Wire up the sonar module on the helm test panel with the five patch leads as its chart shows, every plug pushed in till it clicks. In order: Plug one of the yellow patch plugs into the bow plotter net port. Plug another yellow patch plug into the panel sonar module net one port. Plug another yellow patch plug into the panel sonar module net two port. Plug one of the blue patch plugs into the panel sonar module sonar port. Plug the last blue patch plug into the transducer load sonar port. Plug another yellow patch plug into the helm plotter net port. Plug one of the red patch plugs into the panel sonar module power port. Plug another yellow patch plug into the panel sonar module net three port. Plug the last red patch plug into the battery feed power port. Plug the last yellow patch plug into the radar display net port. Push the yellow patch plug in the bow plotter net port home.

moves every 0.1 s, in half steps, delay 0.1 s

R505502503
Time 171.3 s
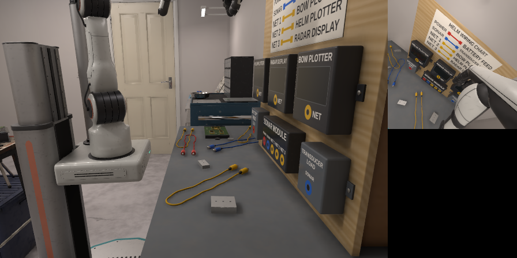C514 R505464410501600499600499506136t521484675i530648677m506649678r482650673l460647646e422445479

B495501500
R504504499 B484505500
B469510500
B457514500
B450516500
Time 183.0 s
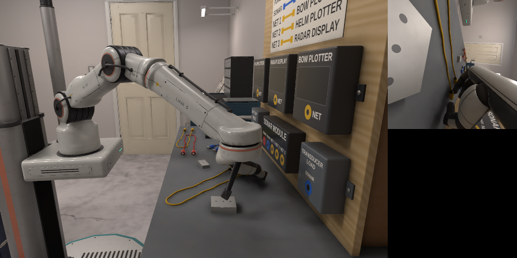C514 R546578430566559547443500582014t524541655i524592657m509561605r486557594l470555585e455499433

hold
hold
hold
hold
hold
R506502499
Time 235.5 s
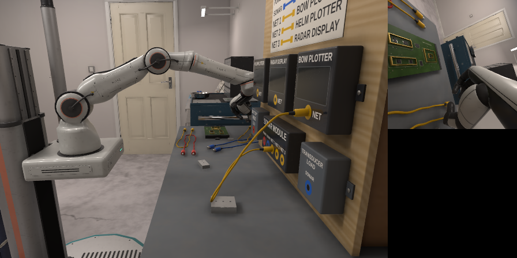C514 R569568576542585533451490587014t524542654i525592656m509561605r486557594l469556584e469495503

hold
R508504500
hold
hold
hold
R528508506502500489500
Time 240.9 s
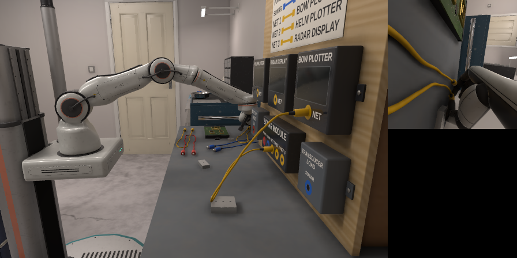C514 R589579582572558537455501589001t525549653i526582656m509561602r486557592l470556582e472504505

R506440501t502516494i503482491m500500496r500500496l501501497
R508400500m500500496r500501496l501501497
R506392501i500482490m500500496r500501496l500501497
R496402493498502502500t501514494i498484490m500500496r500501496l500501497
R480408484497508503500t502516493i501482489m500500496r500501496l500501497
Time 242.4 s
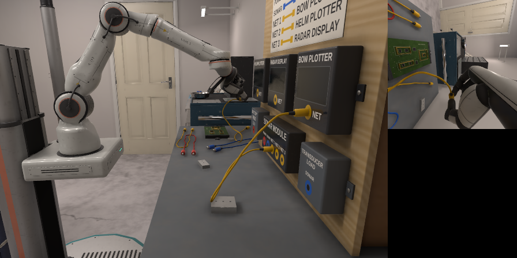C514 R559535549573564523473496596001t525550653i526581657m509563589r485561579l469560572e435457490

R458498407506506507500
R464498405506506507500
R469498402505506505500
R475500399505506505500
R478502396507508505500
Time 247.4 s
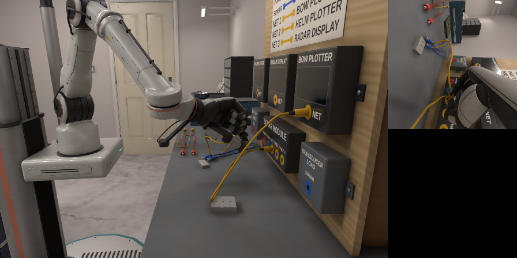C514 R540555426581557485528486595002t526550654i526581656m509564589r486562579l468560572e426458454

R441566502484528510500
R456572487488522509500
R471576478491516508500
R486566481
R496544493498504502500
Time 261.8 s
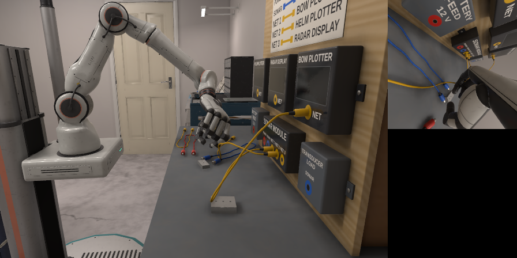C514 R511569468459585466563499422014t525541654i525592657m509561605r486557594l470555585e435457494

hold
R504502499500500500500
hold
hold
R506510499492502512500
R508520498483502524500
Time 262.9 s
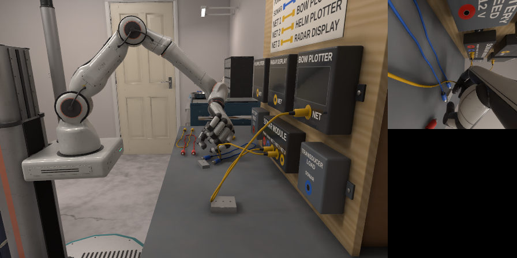C514 R511573467441566454561500421014t525541654i525592657m509561605r486557594l470555585e450469499

R504530499
R500520500
R499510506
R498508511
R497510513
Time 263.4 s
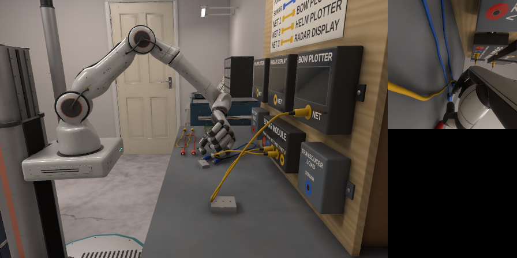C514 R511578467436559451560500420014t525541654i525592657m509561605r486557594l470555585e456475501

R497512513
R498514511
R499514506
R499512504
hold
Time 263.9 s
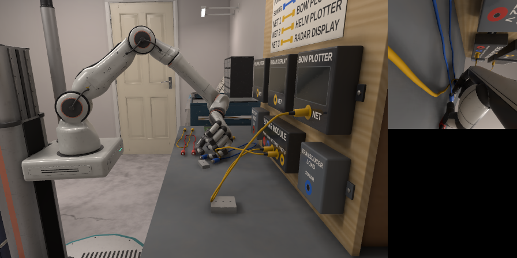C514 R509579470436559451560499420014t525541654i524591656m509561605r486557594l470555585e456475503

hold
hold
hold
Rt500505500i501495500
R504504499
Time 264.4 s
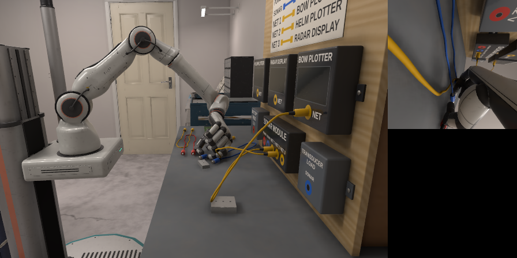C514 R509580470436559451560500420014t525541654i525592656m509561605r486557594l470555585e456476503

Ri500495500
Rt500502500i500495500
Rt500502500i500495500
Rt500502500i500495500
Rt500503500i501495500
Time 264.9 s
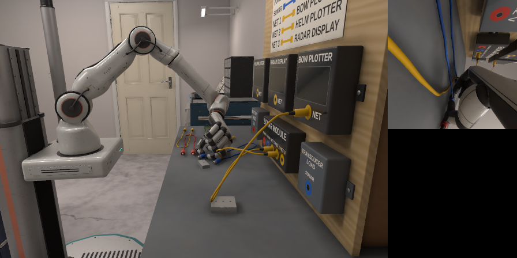C514 R509580470436559451560500420005t524547654i525585657m509561605r486557594l470555585e456476503

Rt500504500i501494500
Rt501502499i501496498
Rt502509496i502490494m500501497r500500497l500501497
Rt502516492i503484490m500500495r500500496l501501496
Rt501514493i502487492r500500496
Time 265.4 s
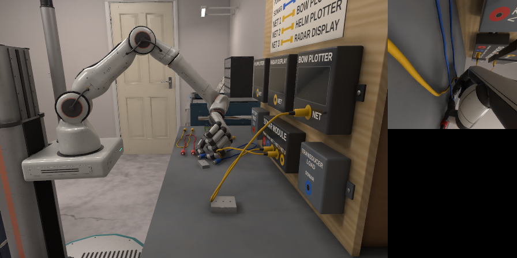C514 R509580470436559451560500420001t525549654i526581657m509562604r486557593l470555584e456476503

R507484496500494498500t501509496i501492496m500500495r500500496l501501496
R512448489499482496500t501507497i501493497m500500496r500500496
R516432486498470492500t501508496i501492496m500500496r500500496l501501497
R517444484498464490500t502511495i502490495m500500496r500501496l500501497
R519458482498460490500t502513494i502489494m500500496r500501496l500501497
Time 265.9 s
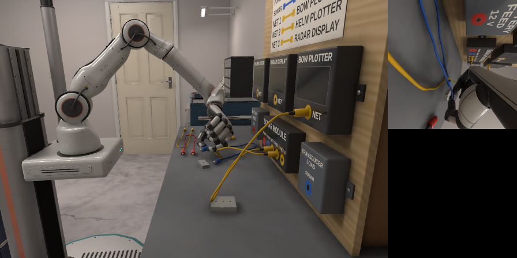C514 R511571468444561443570497428001t524549654i526581656m509562597r486557586l470557578e448468502

R521464481498458492500t502514493i502487493m500500496r499501496l500501497
R521464481498458492500t502516492i503485492m500501496r499501497l500501497
R520466479500460490500t503518491i504483491r499501497
R518464478502458489500m500502498r500502498l500501498
R518464478502458489500t503520491i501482490
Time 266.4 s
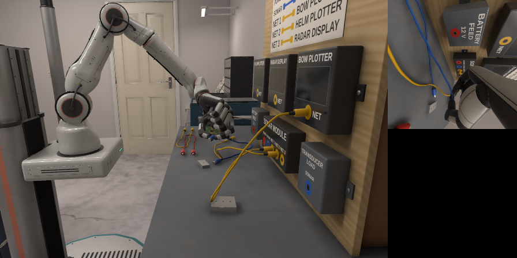C514 R518559462474563427591490459001t524550654i528580656m509563590r486559581l469559573e431456496

R518464478502458489500r500502499
R518464478502458491500
R516462478502458491500
R516462480500460490500t507518491i493482489
R515464483498460490500
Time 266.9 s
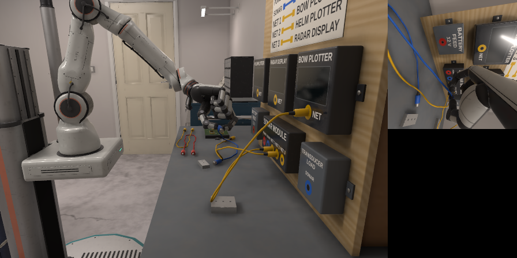C514 R524548456508564424598483496000t521552654i536579656m509564589r486561579l469560572e411447488

R515466485494460493500
R514470487493462495500t508519490i498480488
R514476489491464496500
R514482489491468498500
R512488489492472500500i503482489
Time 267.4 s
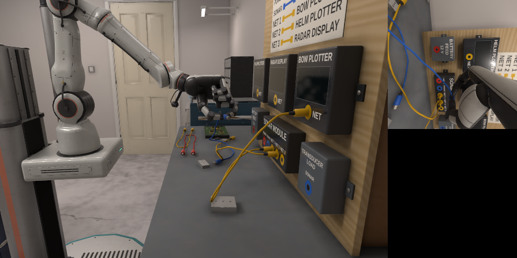C514 R529538453539557428592479532001t525550655i526581657m509564589r486561579l469560572e396445484

R510490490490474500500
R510494488488476502500
R510496488489478504500
R510496490487478505500
R509498492487478505500
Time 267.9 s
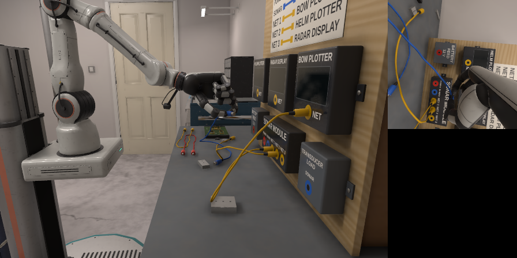C514 R532535450555550433582485555001t527550655i528580657m509564589r486561579l469560572e393445484

R509500492487476505500
R510502492487476505500
R511504494485476507500
R513504493485476507500
R513506493486474509500
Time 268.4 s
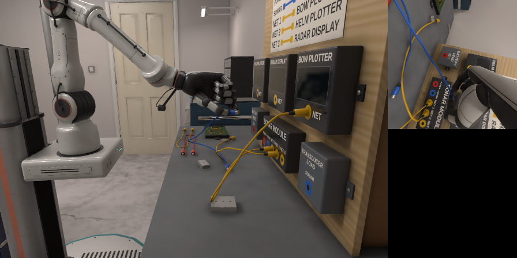C514 R534534448567544440568498574001t527550655i529580657m509564589r486561579l469560572e393445484

R512510491486472511500
R510510490484470512500
R510512490484466514500
R510518488485464517500
R507522486488466521500
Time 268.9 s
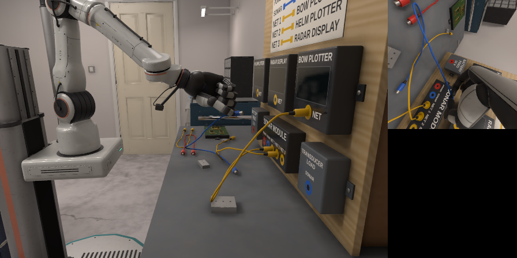C514 R536535447578542453545516588001t527550655i529580657m509564589r486561579l469560572e398445481

R505524485488468521500
R513530485488468523500
R527540484488470523500
R540540485490478519500
R543532493494490511500
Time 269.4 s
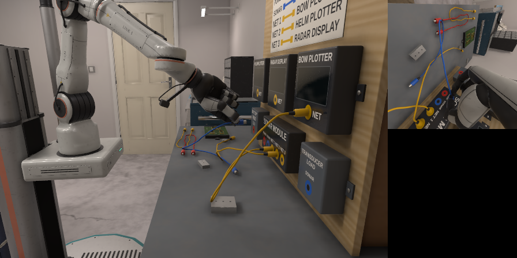C514 R539542444580553472511533594001t527550655i529580657m509564589r486561579l469560572e411448474

R535520499499498504500
R520512500
R510504500
Rt504517491i500485492m500500499r499501499
Rt503512494i499489495m500501498r499502498l500501499
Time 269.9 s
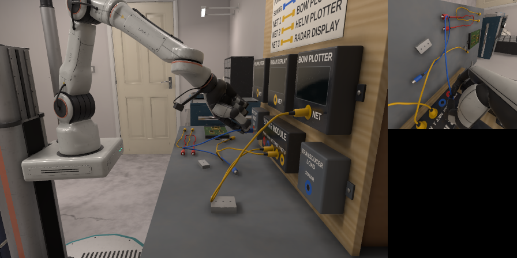C514 R546548443579556474505536593001t527550655i529580657m509564589r486561579l469560572e420451470

Rt503510495i500492496l500500499
R504504499t502510495i501493497r500500499
Rm500499501r500500501l501499501
hold
hold
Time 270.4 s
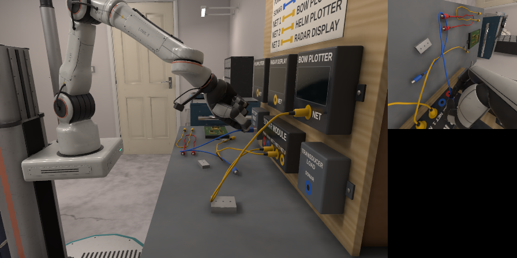C514 R546548443579556474505536593002t528549655i526581657m509565588r486561578l468560571e420451470

hold
hold
hold
Rt500511495
hold
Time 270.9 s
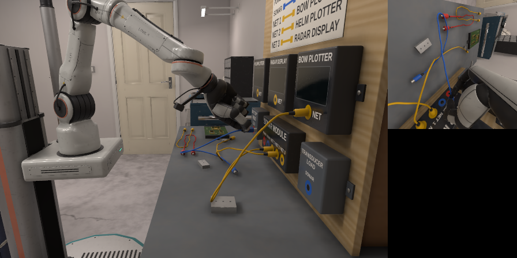C514 R546548443579556474505536593002t528549655i526581657m509564588r486562579l469559572e420451470

hold
hold
hold
R508514498500496502500
R513526495499492504500
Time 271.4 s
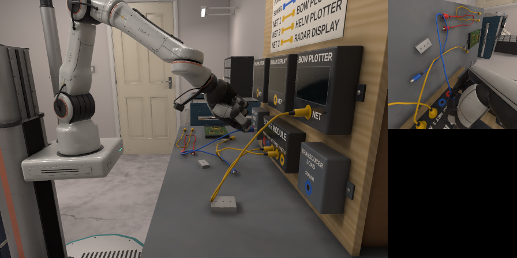C514 R546548443579556474505536593002t527549655i526581657m509564588r486562579l469559572e420451470

R517532492499490504500
R517528492501490504500
R515528493501490504500t500510495
R515528493501492504500
R517530494501492504500
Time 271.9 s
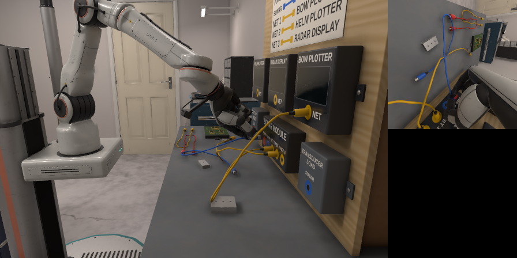C514 R549554442579559481496536593002t527549655i526581657m509564588r486562579l469559572e427455466

R517528494499492504500
R522518495498494502500
R524506497
R520502500
R518502500
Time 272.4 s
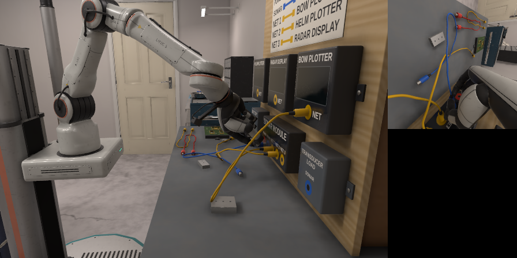C514 R554559441578561485490536593002t526549655i526581657m509564588r486562579l469559572e434459462

R516504499
R518500498t500511494i501491496
Rt500513494i502489495
Rt500514494i503487494
Rt500516493i503485493
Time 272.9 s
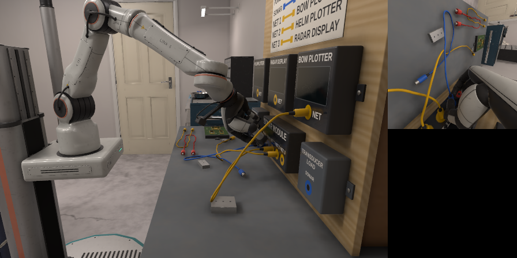C514 R556559441578561485490536593001t527550654i526581657m509564588r486562579l469559572e436460462

Rt500518491i503483491
Rt500520490i503482490
hold
R513504501i500481489
R513506501
